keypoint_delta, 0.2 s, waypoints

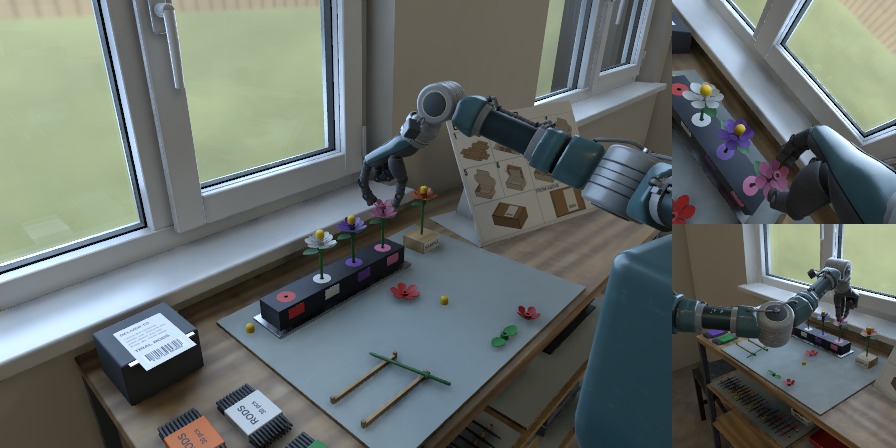R 85 367 897, 1 100 -1, -88 1 47, 35, tips 15 21 124, 24 71 126, 7 71 126, -10 41 63, -21 39 57. Base. Camera 1329, -1 42 91, 100 3 0

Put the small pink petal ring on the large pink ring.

R500510500504500498496500502t500499500i500501500m500501500r500499501l500500500 B499499500
